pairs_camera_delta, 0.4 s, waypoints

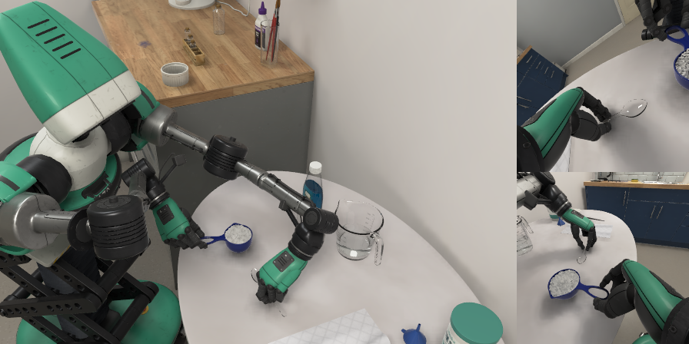R -139 166 1232, 54 55 64, 28 59 -75, 12, tips 15 28 124, 15 65 125, 7 44 67, -10 41 60, -21 40 54. L 30 279 1148, -4 77 64, 83 -33 45, 4, tips 15 -35 125, 24 -53 126, 7 -56 126, -10 -40 60, -21 -40 54. Camera 1687, 1 -79 -61

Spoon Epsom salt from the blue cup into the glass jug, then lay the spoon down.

R: position x=+0 y=+0 z=+0 grip=-12 thumb thumb_x=+0 thumb_y=+4 thumb_z=-1 index index_x=+0 index_y=-4 index_z=-1 middle middle_x=+0 middle_y=+0 middle_z=+0 ring ring_x=+0 ring_y=+0 ring_z=+1 little little_x=+0 little_y=+0 little_z=+0 | L: position x=+0 y=-17 z=-14 grip=-4 thumb thumb_x=+1 thumb_y=-9 thumb_z=-3 index index_x=-1 index_y=+4 index_z=-1 middle middle_x=-1 middle_y=+3 middle_z=-1 ring ring_x=-1 ring_y=-1 ring_z=-1 little little_x=+0 little_y=+0 little_z=+0
